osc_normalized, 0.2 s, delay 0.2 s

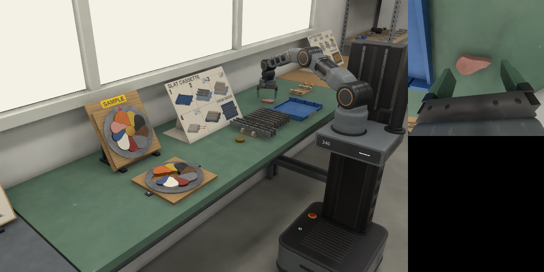R -159 -577 47, -1 -1 -100, 50 -87 0, 91. Base. Camera 1628 498 755, -68 -60 -43, -66 75 -2

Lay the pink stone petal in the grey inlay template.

[-0.001, -0.005, -0.044, 0.000, 0.000, 0.000, -0.94, 0.000, 0.000, 0.000]
